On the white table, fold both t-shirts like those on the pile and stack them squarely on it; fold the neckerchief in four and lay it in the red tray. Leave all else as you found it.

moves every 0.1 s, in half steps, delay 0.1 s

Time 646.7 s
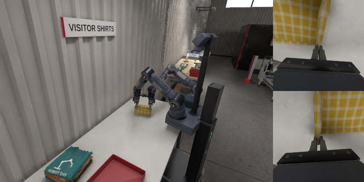C523 R547701600500600500511500599009e599596636 L510702605500600500489500401003e531588553

R507474526 L505478525
R507476526 L506480523
R505476525 L504480522
R505478525 L505480525
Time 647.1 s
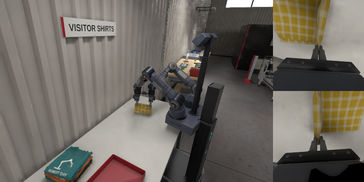C523 R547696605500600500511500599009e603593640 L511698611500600500489500401003e532588555

R506478528497500501500 L505480525497500501500
R506478531494500501500 L506480528494500501500
R508480532493500500500 L506482528492500502500
R506482531493500500500e523504534 L506486528
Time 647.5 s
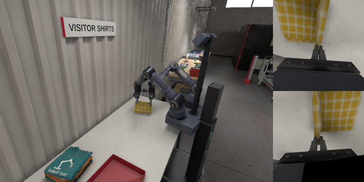C523 R548692612500600497511503599009e607592645 L511694616500600496489496401003e534588560

R505486532493500500500 L506490528494500501500
R506492531494500501500 L505496525492500502500
R504502529492500502500 L505504525492500502500
R504510527492500502500 L503512524492500502500
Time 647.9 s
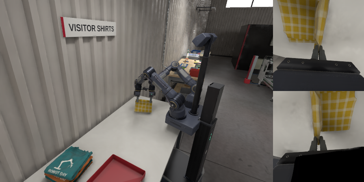C523 R549690618499600491511509599009e612593651 L512693622499600491489491401003e535591566

R506518528492500502500 L503518524492500502500
R506522528492500502500 L503522524492500502500
R506526528492500502500 L504522522492500502500
R505526525492500502500 L504520522492500502500
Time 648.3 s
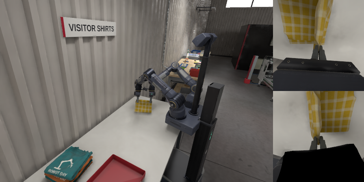C523 R550696625498599484511516598009e614597657 L513698628498599484489484402003e536598574

R505524525493500500500 L504520522
R503522524 L506520521497500501500
R504522522497500501500 L504520519497500501500
R504522519 L502518518
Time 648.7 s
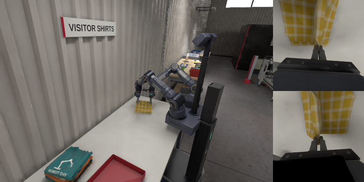C523 R550700630498598481511519598009e615602661 L513702632498598481489481402003e537604580

R504520519 L503516517497500501500
R503516517498500499500 L503514514
R504514512 L502512511
R503512509499500502500 L503510507499500502500
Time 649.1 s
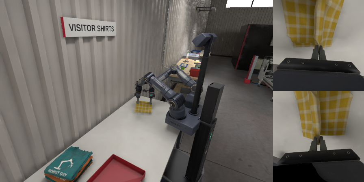C523 R551704634498598480511520597009e616605663 L513706636498598480489480403003e538608583

R502508508 L503508507
R503506507 L502506504
hold
hold
